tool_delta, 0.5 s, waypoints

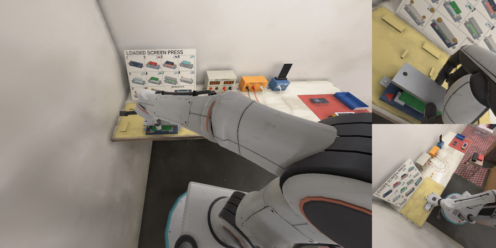R -139 527 436, 0 100 1, -4 -1 100, 26, tips 23 35 155, 23 99 157, 9 64 89, -14 61 79, -31 59 72. Base. Camera 588, 0 78 63, 100 0 0

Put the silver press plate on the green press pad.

R500501509499497499485t502523492i504478491m500500500r500500500l501499501 B500500500
